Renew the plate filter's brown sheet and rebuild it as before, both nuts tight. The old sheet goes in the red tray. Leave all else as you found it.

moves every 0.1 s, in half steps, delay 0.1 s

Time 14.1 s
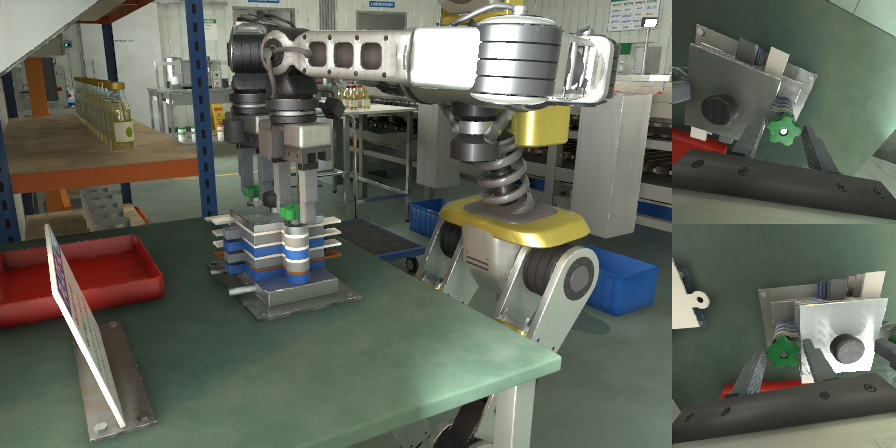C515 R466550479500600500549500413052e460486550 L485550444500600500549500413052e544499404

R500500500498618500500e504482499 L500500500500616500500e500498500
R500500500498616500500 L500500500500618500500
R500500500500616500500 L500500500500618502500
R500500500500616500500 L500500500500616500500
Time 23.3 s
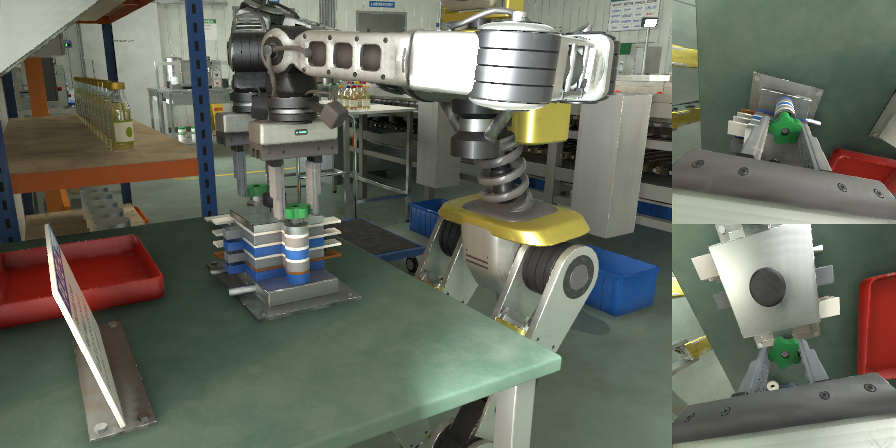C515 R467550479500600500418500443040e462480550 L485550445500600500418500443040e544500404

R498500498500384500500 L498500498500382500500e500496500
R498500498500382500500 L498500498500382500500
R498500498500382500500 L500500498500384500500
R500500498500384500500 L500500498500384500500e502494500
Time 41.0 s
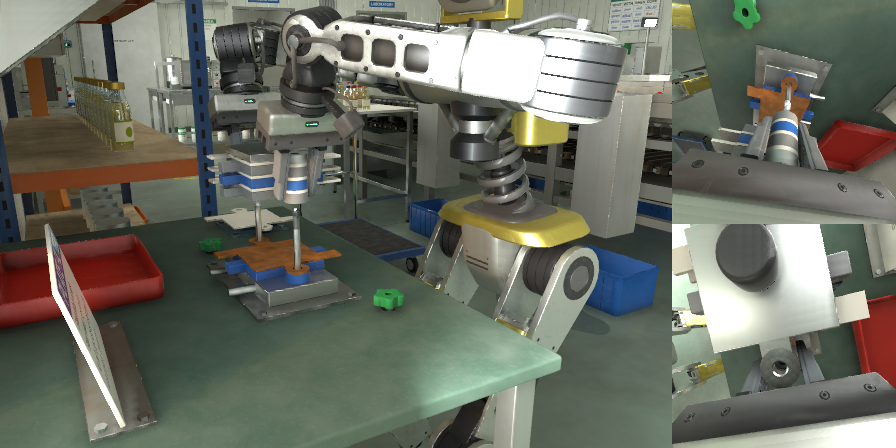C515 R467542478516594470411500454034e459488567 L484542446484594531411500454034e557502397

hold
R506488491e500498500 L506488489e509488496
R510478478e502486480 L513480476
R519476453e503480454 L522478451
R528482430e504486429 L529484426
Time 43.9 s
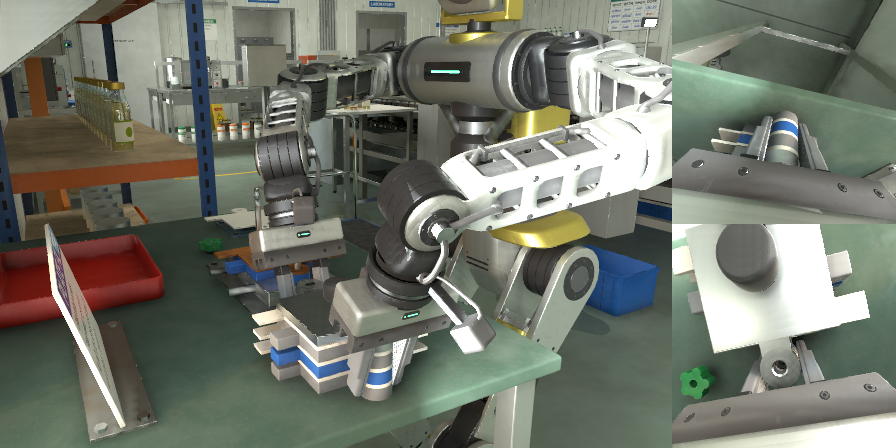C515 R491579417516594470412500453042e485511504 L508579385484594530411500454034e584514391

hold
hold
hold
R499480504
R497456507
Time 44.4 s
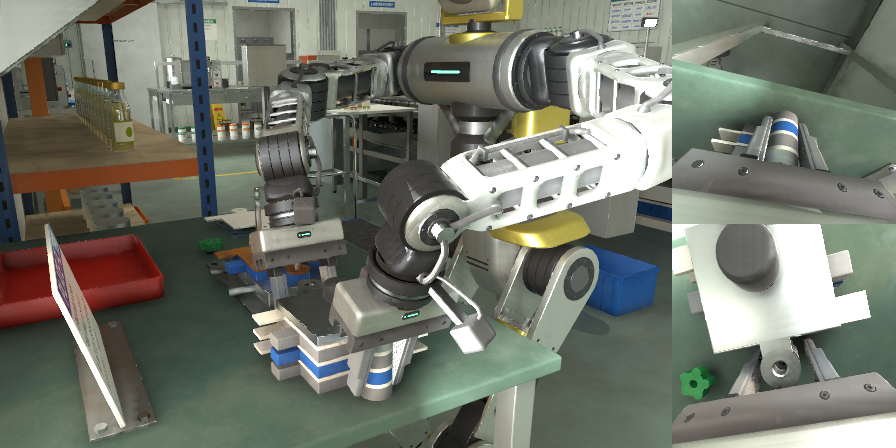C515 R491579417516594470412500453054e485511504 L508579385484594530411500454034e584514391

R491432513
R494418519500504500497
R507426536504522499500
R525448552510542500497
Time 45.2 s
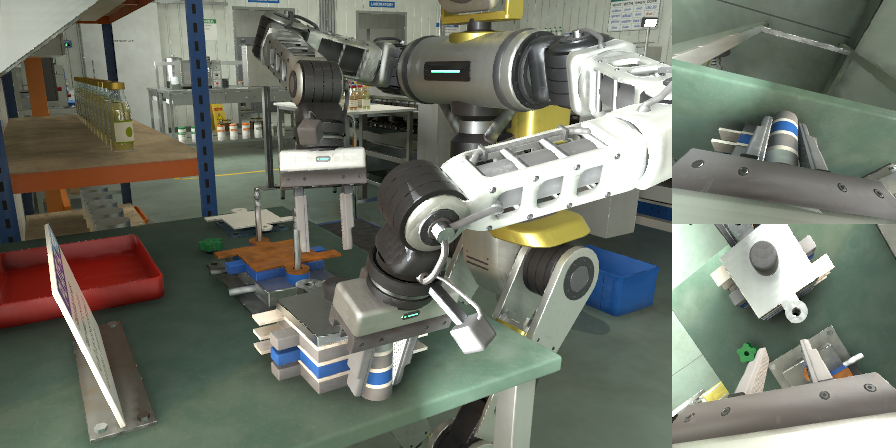C515 R496558433503596472400501493045e475487515 L508579385484594530411500454034e584514391

R520502563504570501500
R505504558502570502496
R492506553499568504500
R482506551497568506497
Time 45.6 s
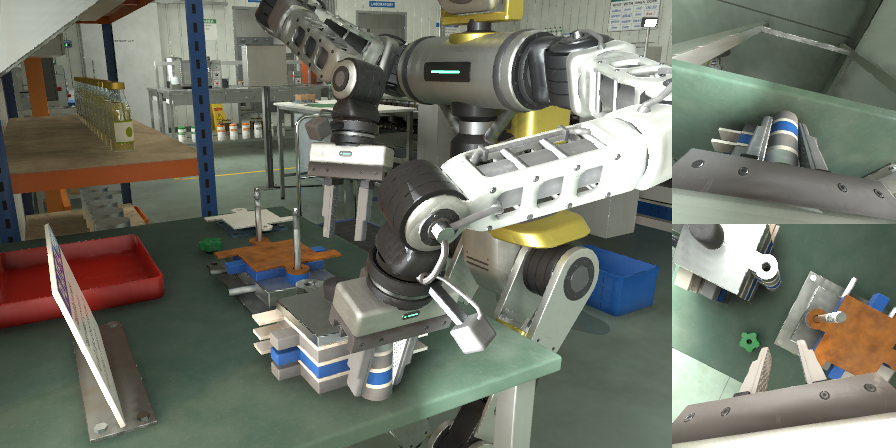C515 R501559447488597477410499544037e478475518 L508579385484594530411500454034e584514391

R476506550493570507500
R477512546491566506500
R485528534493546505500
R495544517495524503500e508510481
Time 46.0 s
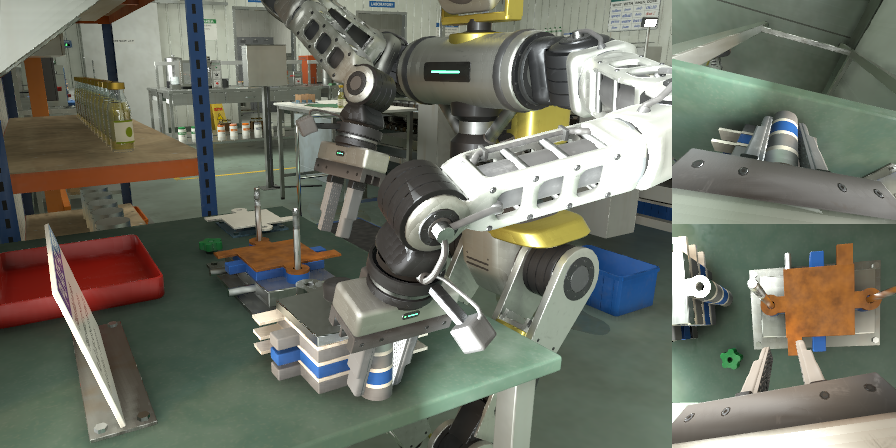C515 R496561459471594483447499585034e480469519 L508579385484594530411500454034e584514391

R498546508498510500500e506516481
R500536502
R500520500
R500506500
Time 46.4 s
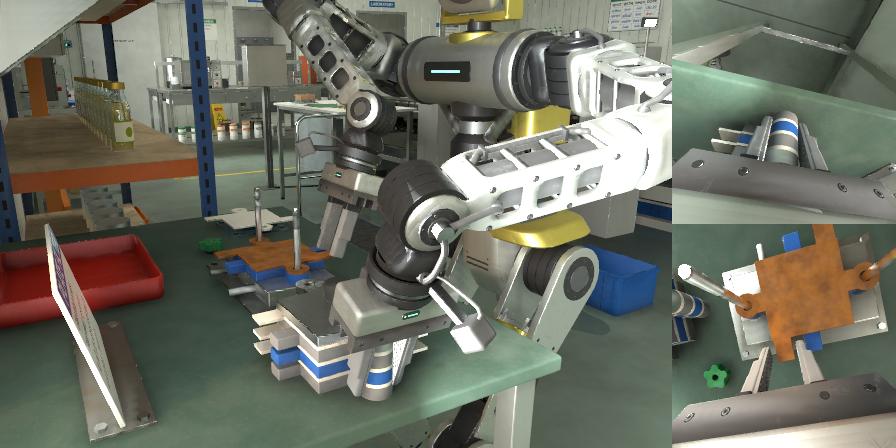C515 R496570461470594484454500589034e481472516 L508579385484594530411500454034e584514391

hold
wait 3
R498500498
hold
hold
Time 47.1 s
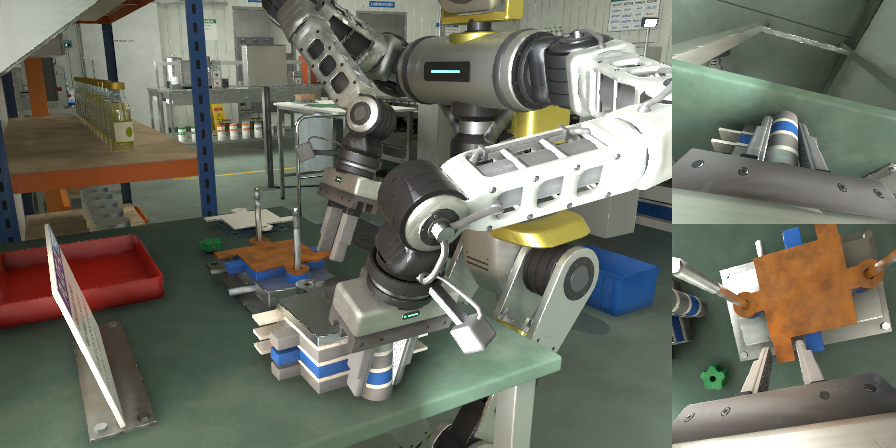C515 R496570460470594484454500589034e481473515 L508579385484594530411500454034e584514391

hold
R500500500500500500480
hold
hold
hold
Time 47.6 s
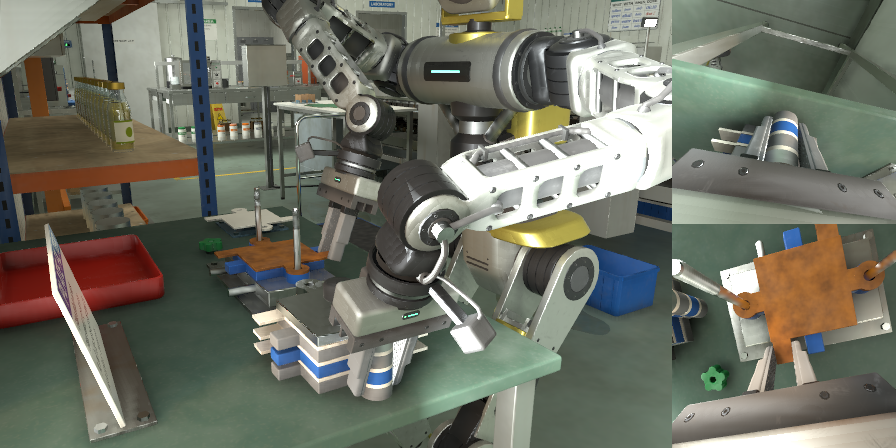C515 R495571460470594484454500589023e481473515 L508579385484594530411500454034e584514391

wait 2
R500488500
R500474500
R500468500
R500466500
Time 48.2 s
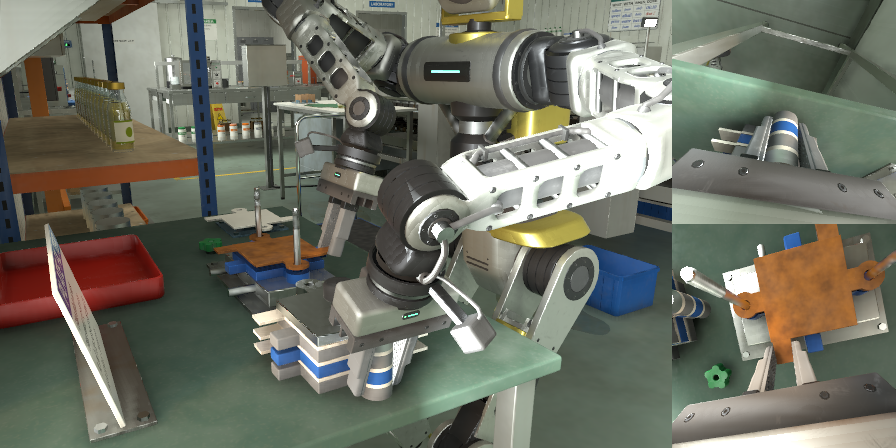C515 R495567460470594484454500589023e481470517 L508579385484594530411500454034e584514391

R500464500
R500466500
R500466500
R500464500
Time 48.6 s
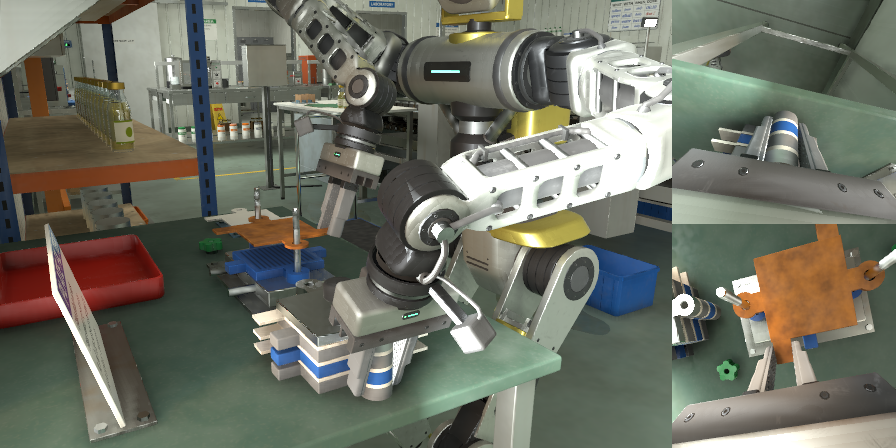C515 R495560460470594484454500589023e481467520 L508579385484594530411500454034e584514391

R500466500
R500466500
R500466500
R500464500
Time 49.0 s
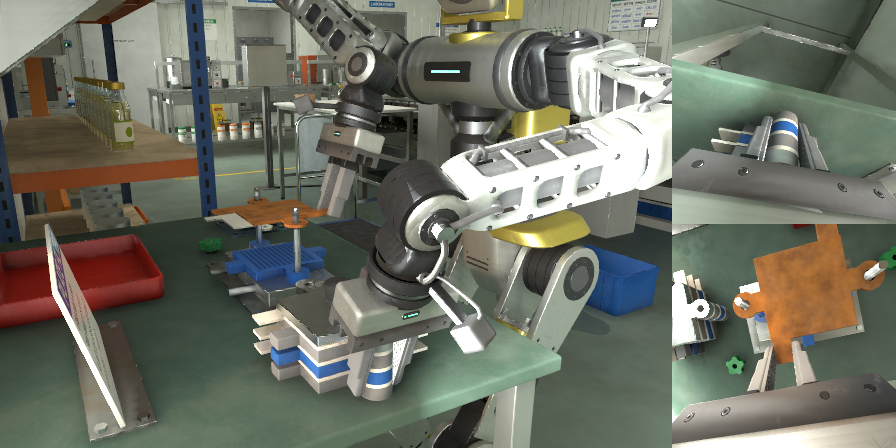C515 R496552460470594484454500589023e481464523 L508579385484594530411500454034e584514391

R498460500
R492456500
R463462501
R431474501
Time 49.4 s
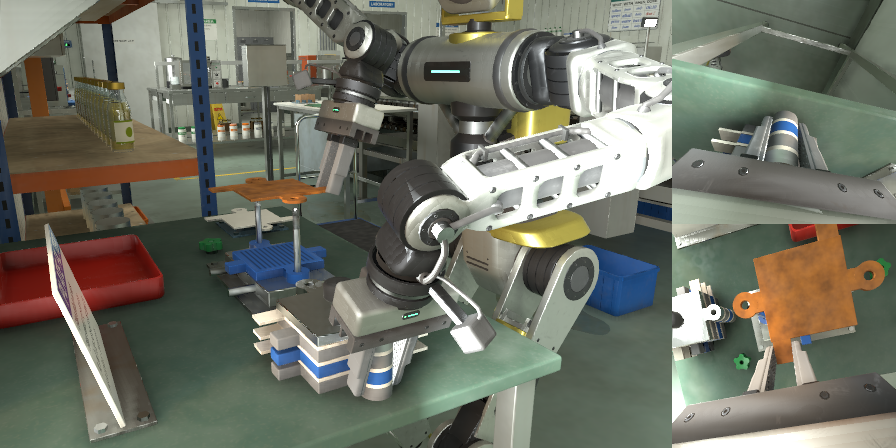C515 R495544460470594484454500589023e481460527 L508579385484594530411500454034e584514391

R408490500
R398504501e472518529
R394512500500500502500
R394516500
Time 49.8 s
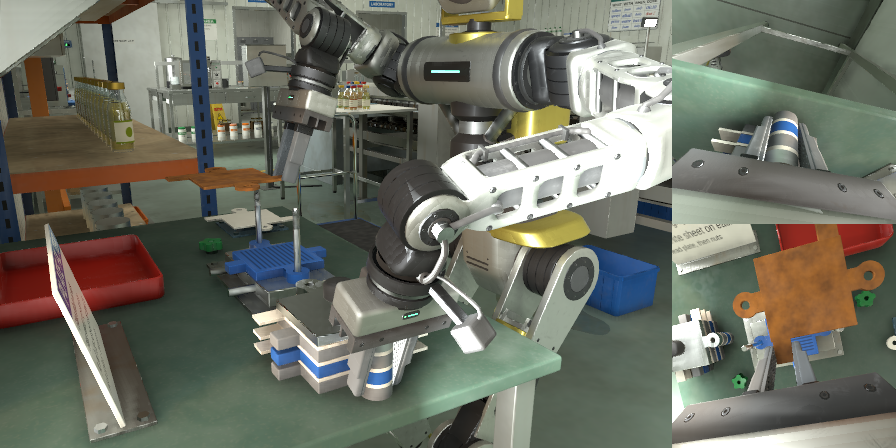C515 R476541461471594484454500589023e475463534 L508579385484594530411500454034e584514391

R398524501
R400532499
R404538500
R406544500
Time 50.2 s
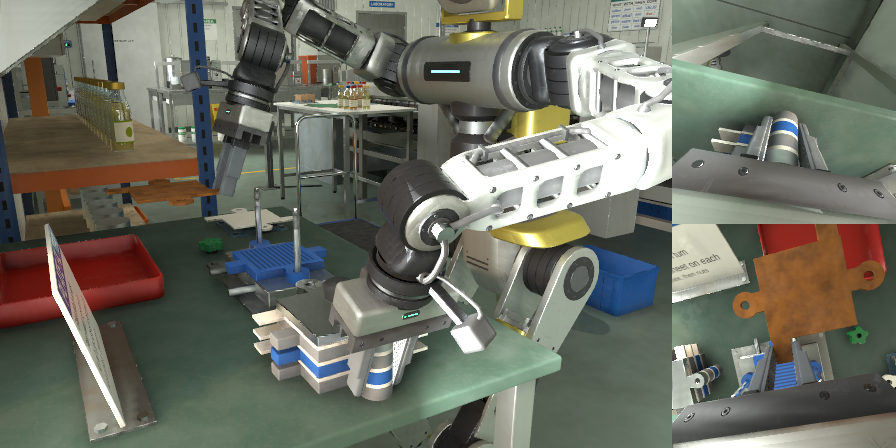C515 R453546460470594484453500589023e469471538 L508579385484594530411500454034e584514391

R408548500
R408548500
R408548500
R413546499
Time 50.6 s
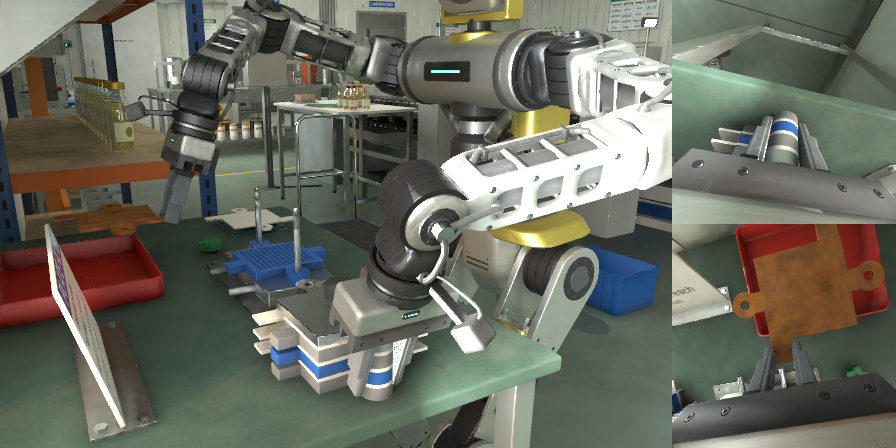C515 R432556461470594484453500588023e464483537 L508579385484594530411500454034e584514391

R431536499
R456524497
R478510498
hold
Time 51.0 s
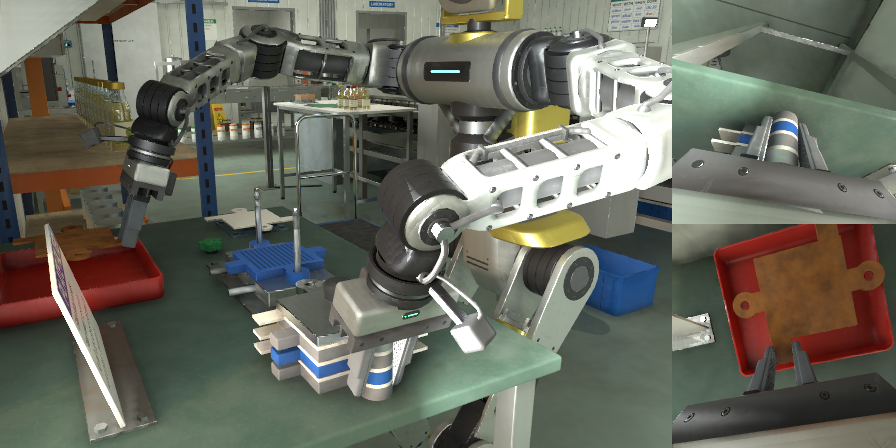C515 R417565461470594484453500589023e464493532 L508579385484594530411500454034e584514391

hold
hold
hold
hold
R500514498500500498500
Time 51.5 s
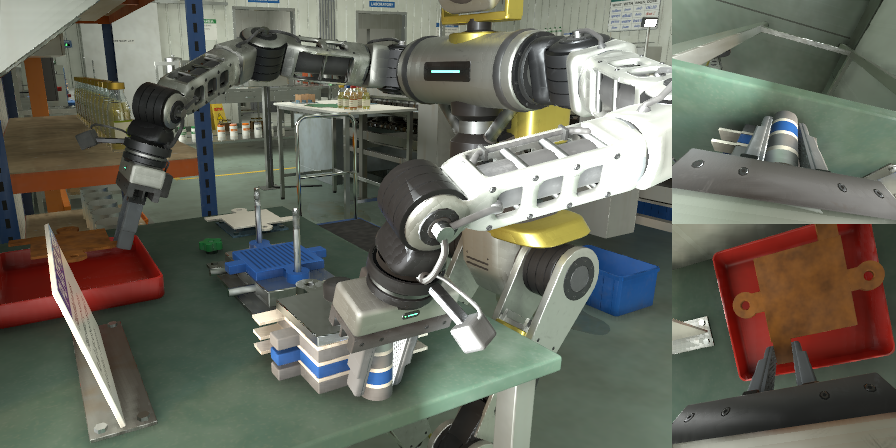C515 R416565461470594484453500588023e464494532 L508579385484594530411500454034e584514391

R500532498503500496500
R502548498503502496500
R502552498503502496500
R502544500503500496500
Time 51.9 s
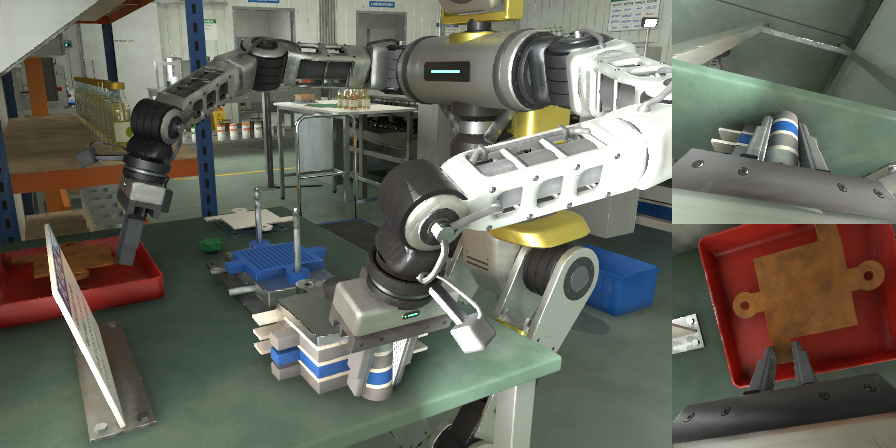C515 R416573460472595485454500589023e464498530 L508579385484594530411500454034e584514391

R500528500
R500514500
R500504500500500500519
hold
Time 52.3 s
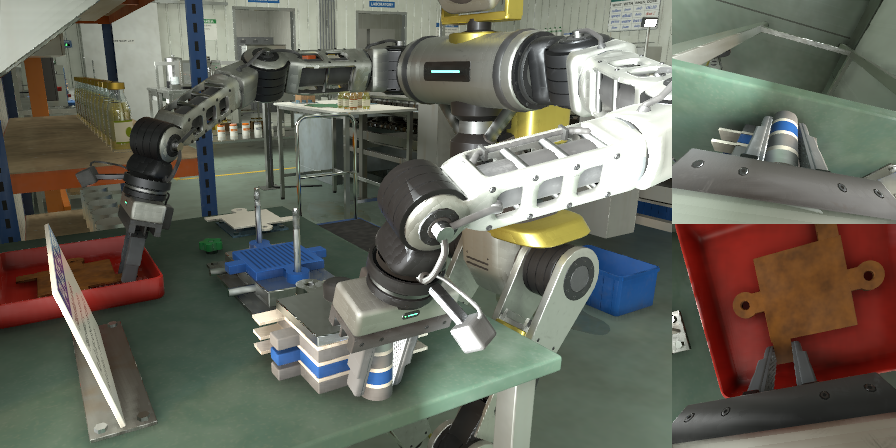C515 R416578460473595486454500589034e465503527 L508579385484594530411500454034e584514391

hold
hold
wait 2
R500480500
R500458500
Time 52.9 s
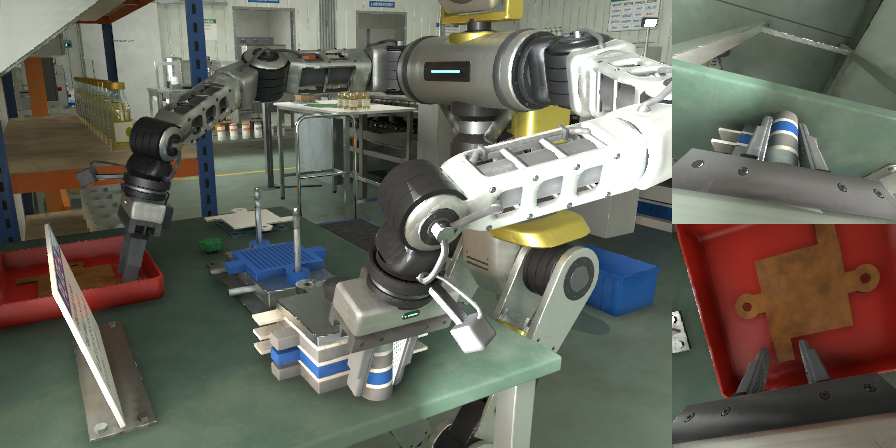C515 R416576460473595486454500589042e465502528 L508579385484594530411500454034e584514391

R502436502
R506426511
R528442542501500496500e483436554
R553468573503500493500
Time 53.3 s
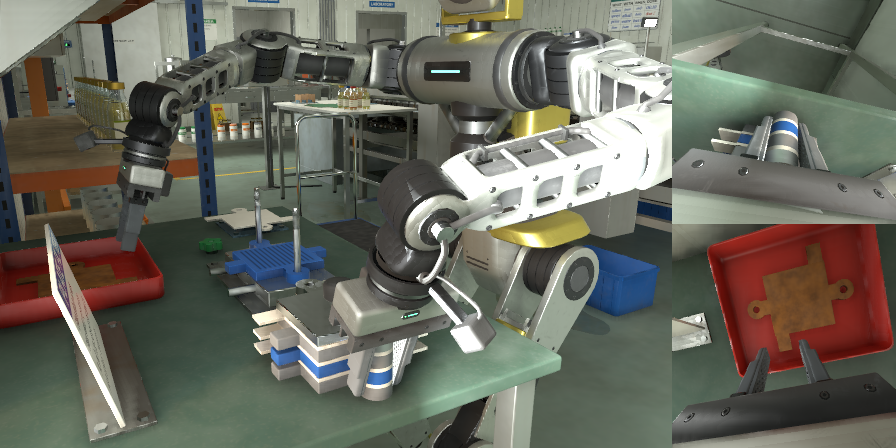C515 R419562464474596486454500589042e463491535 L508579385484594530411500454034e584514391

R566490592506500491500
R572500600506500489500
R574504602506500489500
R572506602506500489500
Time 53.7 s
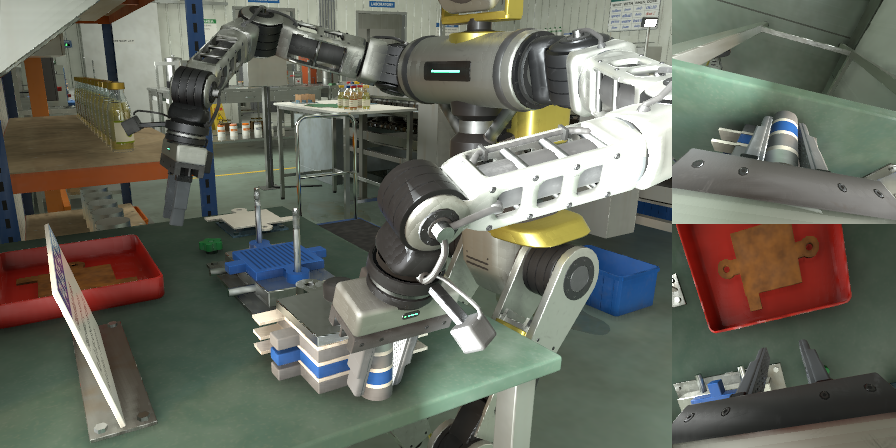C515 R435561486481598490454500589042e461481557 L508579385484594530411500454034e584514391

R572506600507500487500
R572506602507500487500e508506597
R572506602506500489500e513514600
R572506600506500489500e519526600
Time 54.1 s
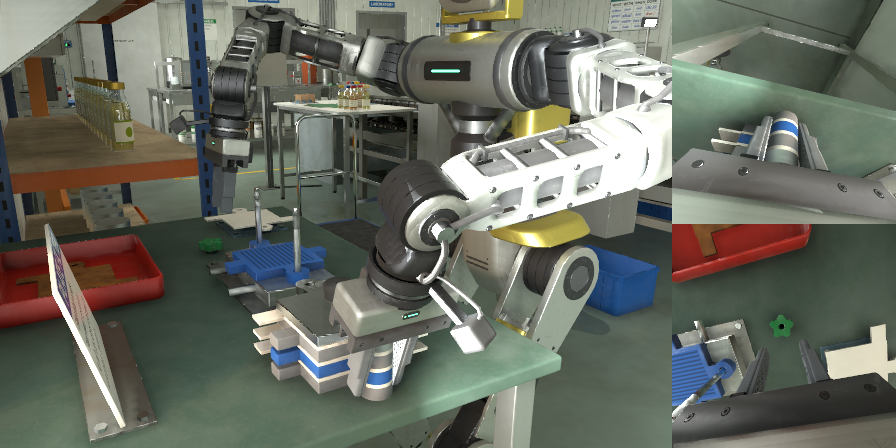C515 R451562508489599494454500589042e463481578 L508579385484594530411500454034e584514391

R571504597506500489500e526530599
R569506597506500489500e533536594
R567508595506500491500e541542594
R564508590506500491500
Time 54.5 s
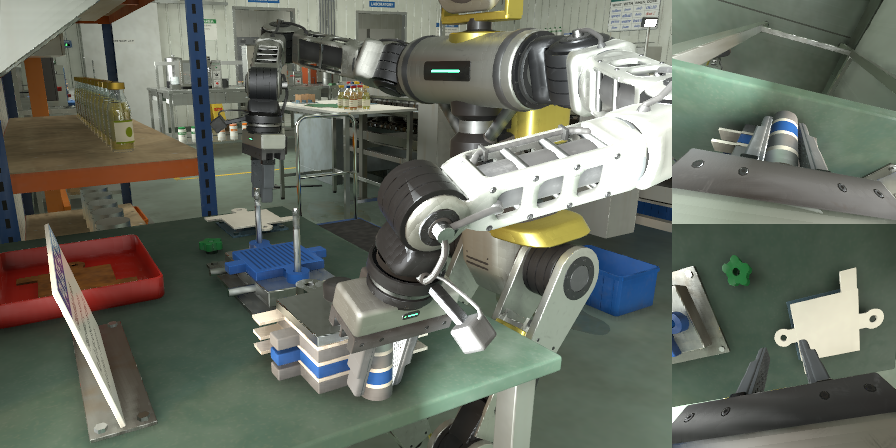C515 R464563526495600497454500589042e468487595 L508579385484594530411500454034e584514391

R548504568505500493500
R532504547503500494500
R515504525503500496500
hold
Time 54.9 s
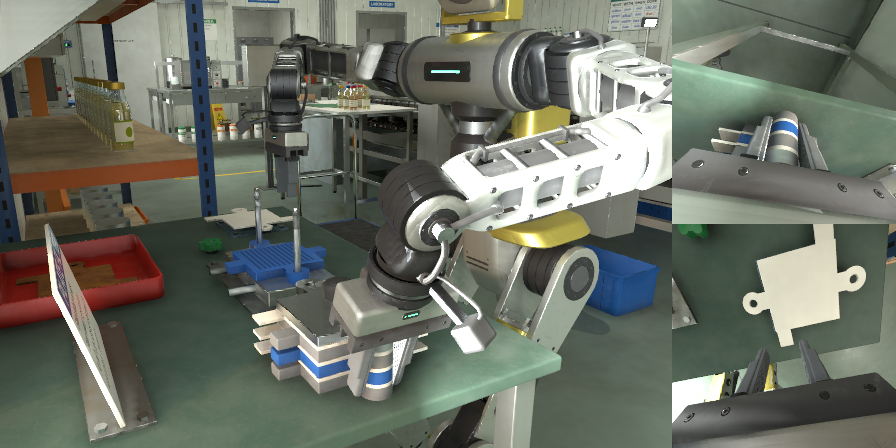C515 R474563539499600499454501589042e477494610 L508579385484594530411500454034e584514391

R500500500
hold
R500504500
R500516500
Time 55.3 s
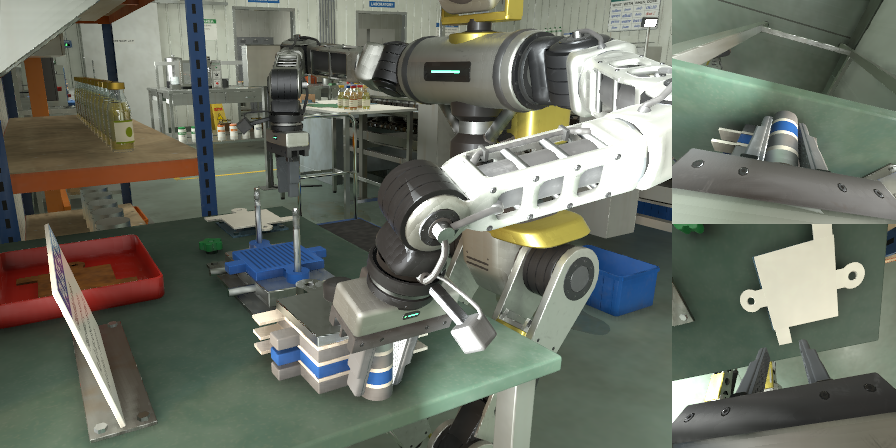C515 R474564540500600500454500589042e477494611 L508579385484594530411500454034e584514391

R498532500
R498544498e491518494
R500548498e490520490
R500544498e490516488
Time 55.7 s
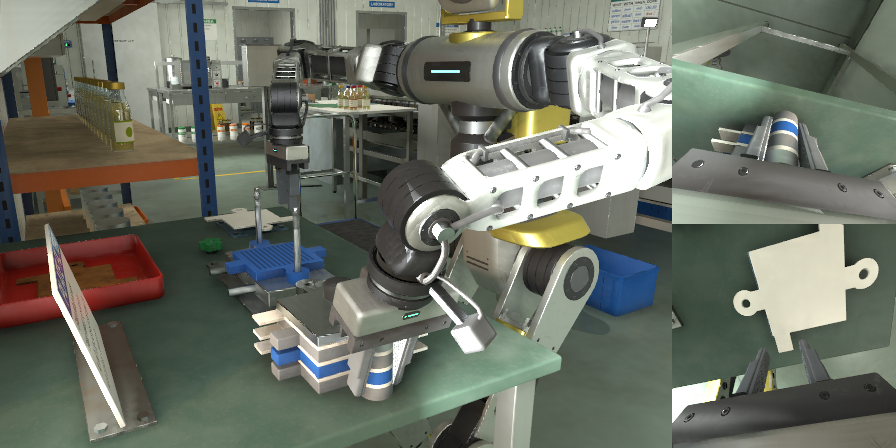C515 R474571539500600500454500589042e476497609 L508579385484594530411500454034e584514391

R500536500
R500520500
R500506500
hold
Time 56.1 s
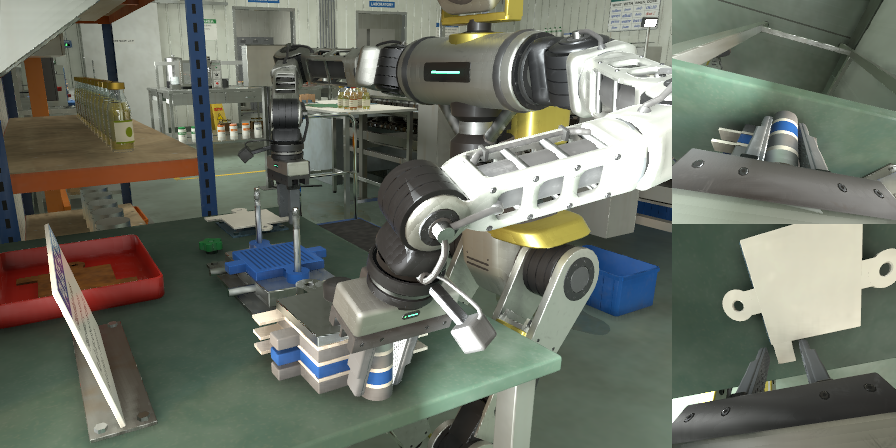C515 R474578539500600500454500589042e474499608 L508579385484594530411500454034e584514391

hold
R500500500500500500472
hold
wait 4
R500482500
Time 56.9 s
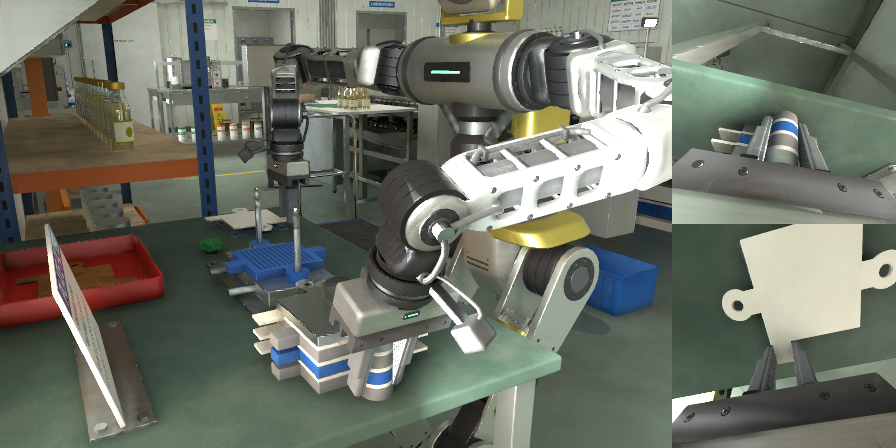C515 R474578539500600500454500589023e474499608 L508579385484594530411500454034e584514391

R500462498
R505442483
R509430463
R514422448
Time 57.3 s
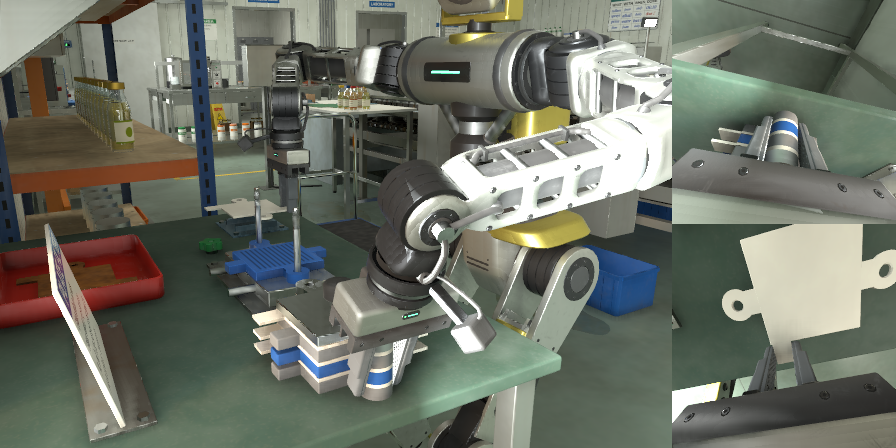C515 R474570538500600500454500589023e475497608 L508579385484594530411500454034e584514391

R518420438
R519420432e469444431
R520424430e474444426
R521436425e478450416
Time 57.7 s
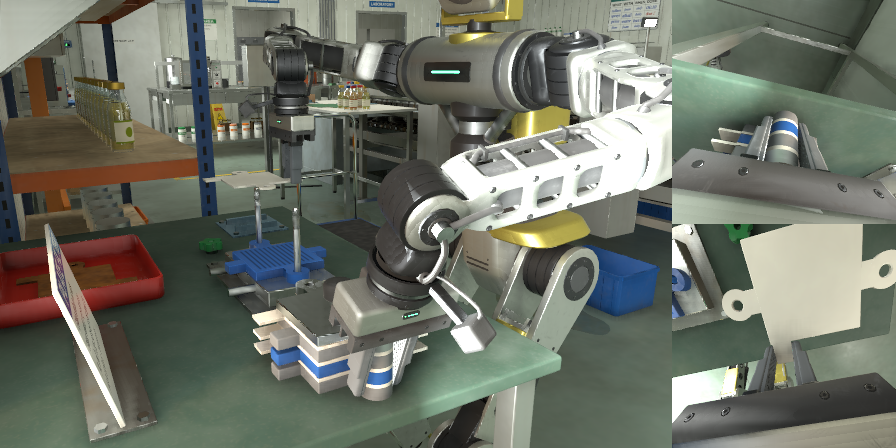C515 R478552525500600500454500589023e468487595 L508579385484594530411500454034e584514391

R522452417e481454407
R524474407e483464397
R527496401e487478389
R528506399e493488389
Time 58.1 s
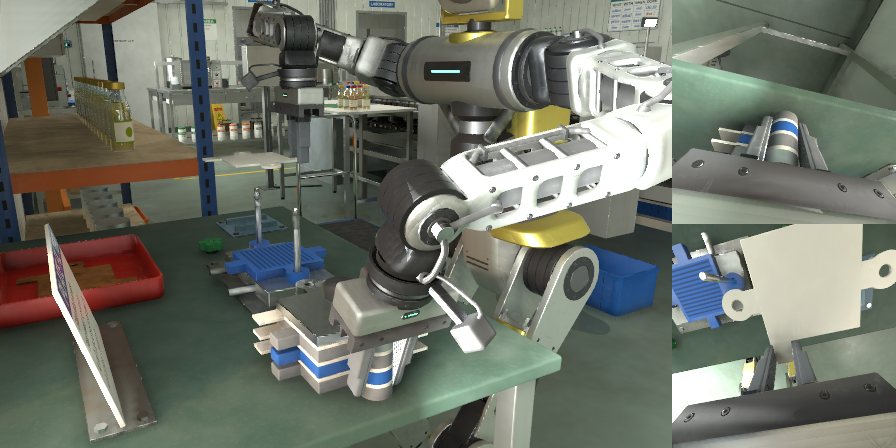C515 R484541503500600501454499589023e463476568 L508579385484594530411500453034e584514391

R525506401e503492393
R525508401e510496394
R527508401
R527506401
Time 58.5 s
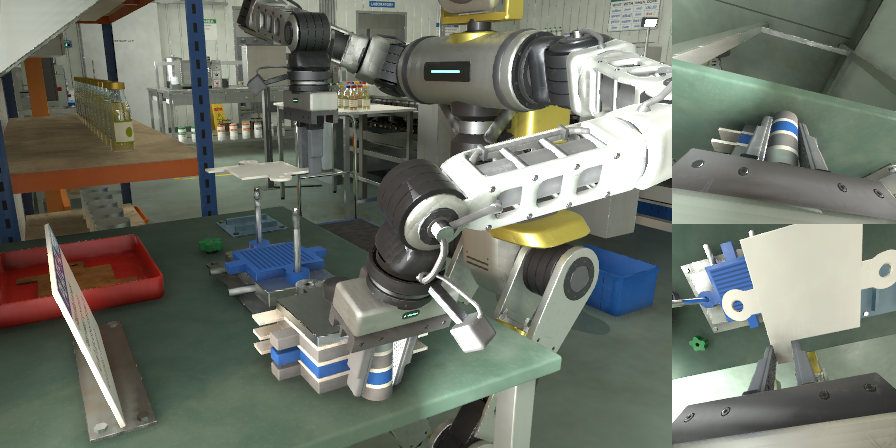C515 R489543484500600501454499589023e464475550 L508579385484594530411500453034e584514391

R525508405500500498500
R518506426
R512504449
R503502474
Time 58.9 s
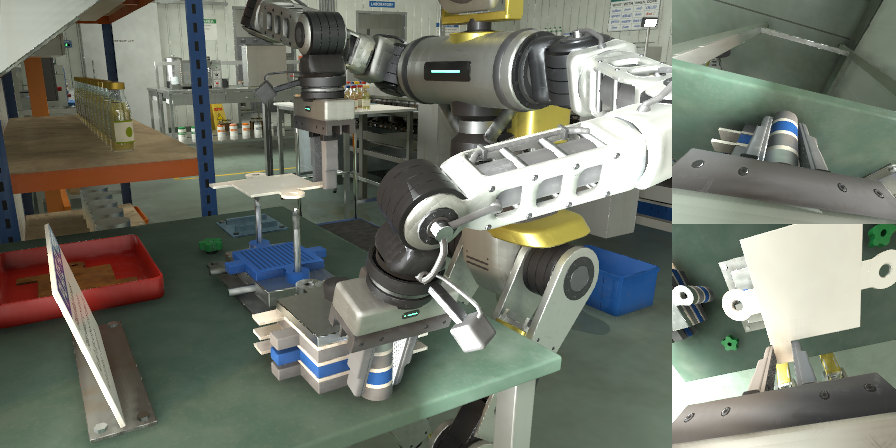C515 R495544463501600501454499589023e470477528 L508579385484594530411500453034e584514391

hold
hold
hold
hold
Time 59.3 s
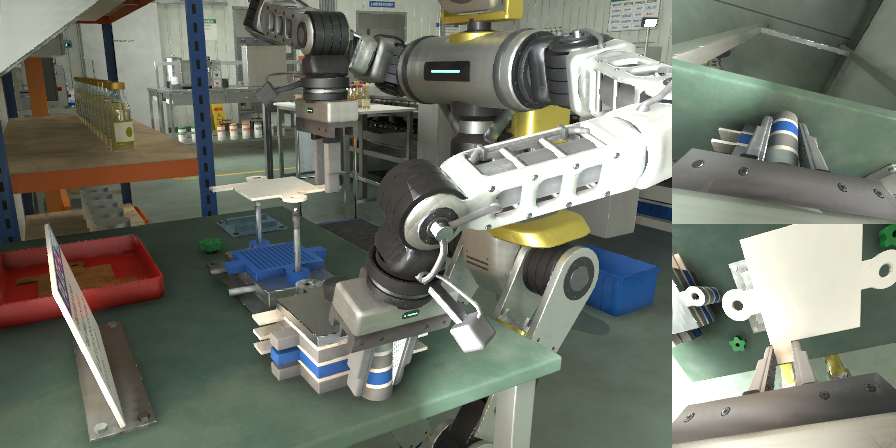C515 R495544461501600501454500589023e470478527 L508579385484594530411500453034e584514391

hold
R500508500500498502500
R502518500
R502524500
R500526500
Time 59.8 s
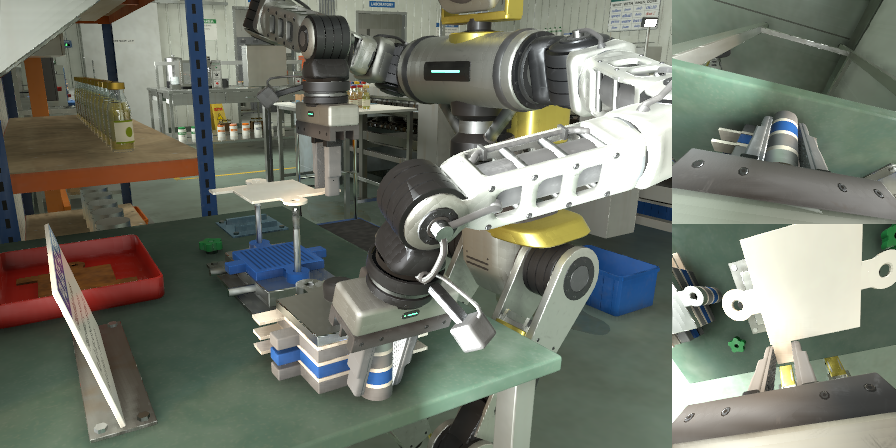C515 R496546461500600500453500588023e470478527 L508579385484594530411500453034e584514391

R500526500
R500526500
R500526500
R500528500498500500500
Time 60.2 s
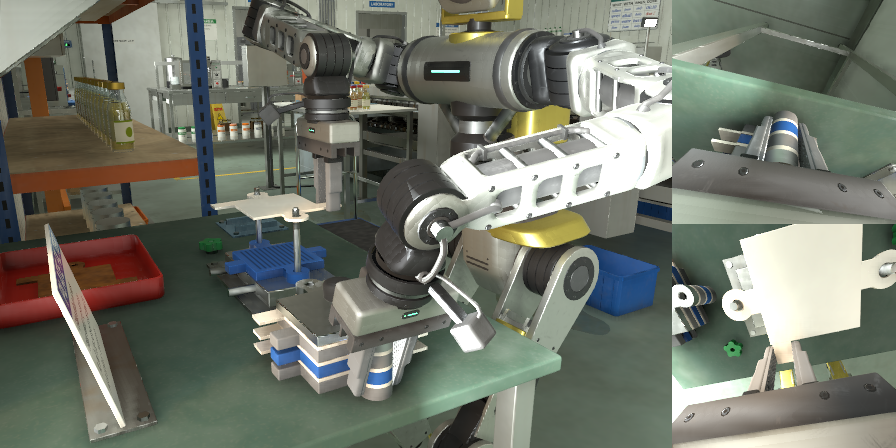C515 R496553461500600501453499588023e470482526 L508579385484594530411500453034e584514391

R500528500
R498526500
R500526500
R500528500
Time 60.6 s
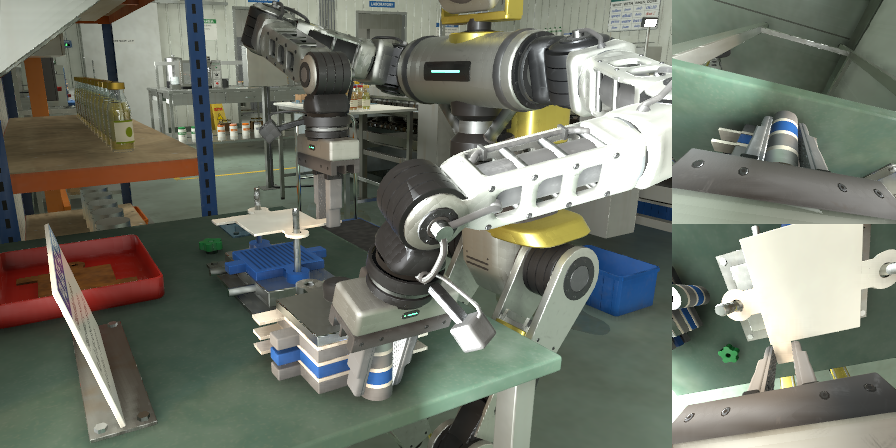C515 R496559460500600500453500588023e469485525 L508579385484594530411500453034e584514391

R500528500
R500526500
R500526500
R500528500
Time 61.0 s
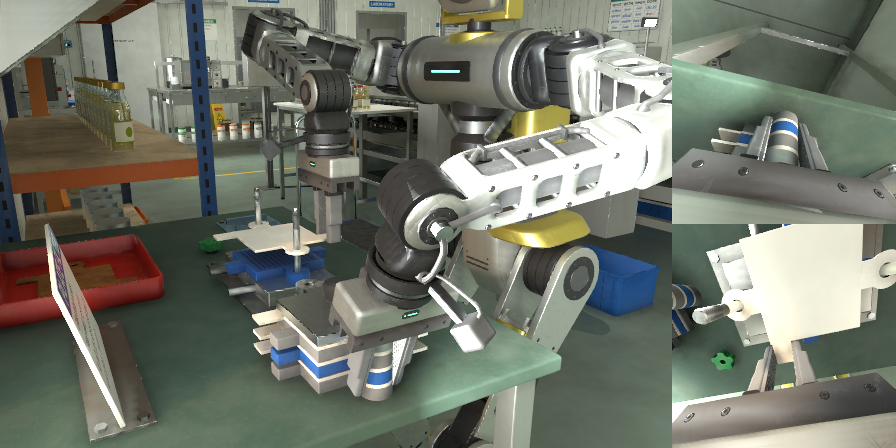C515 R496564461500600500453500588023e469487524 L508579385484594530411500453034e584514391

R500526500
R500522500
R500512500
R500504500500500500510
